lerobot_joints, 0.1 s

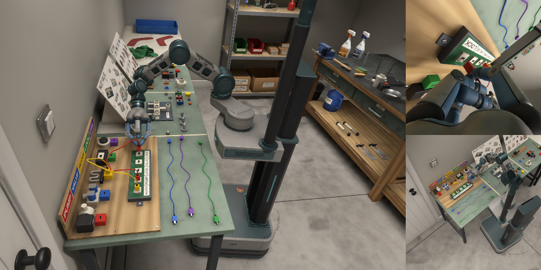R joints 55 -63 50 86 -61 26 -55, 528 189 96, -13 77 -62, -12 61 78, 0, tips 0 21 129, 9 0 157, 0 -19 96, -9 0 157. Torso joints 585. Base. Camera 292 1101 834, -4 -80 -59, -100 -1 8
{"j1.pos": 55.2, "j2.pos": -63.3, "j3.pos": 50.5, "j4.pos": 86.2, "j5.pos": -60.7, "j6.pos": 26.4, "j7.pos": -54.8, "grip.pos": 0, "thumb_x.pos": 0.0, "thumb_y.pos": 20.8, "thumb_z.pos": 128.8, "index_x.pos": 8.7, "index_y.pos": 0.0, "index_z.pos": 156.6, "middle_x.pos": 0.0, "middle_y.pos": -18.9, "middle_z.pos": 96.1, "ring_x.pos": -9.1, "ring_y.pos": 0.0, "ring_z.pos": 156.8, "t1.pos": 584.9, "forward.pos": 0.0, "left.pos": 0.0, "turn_left.pos": 0.0}

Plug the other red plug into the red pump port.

{"j1.pos": 55.6, "j2.pos": -63.6, "j3.pos": 51.7, "j4.pos": 86.4, "j5.pos": -60.5, "j6.pos": 25.2, "j7.pos": -56.5, "grip.pos": 0, "thumb_x.pos": 0.0, "thumb_y.pos": 27.9, "thumb_z.pos": 121.5, "index_x.pos": -9.7, "index_y.pos": 0.0, "index_z.pos": 144.7, "middle_x.pos": 0.0, "middle_y.pos": -23.5, "middle_z.pos": 98.6, "ring_x.pos": 9.8, "ring_y.pos": 0.0, "ring_z.pos": 144.8, "t1.pos": 584.9, "forward.pos": 0.0, "left.pos": 0.0, "turn_left.pos": 0.0}
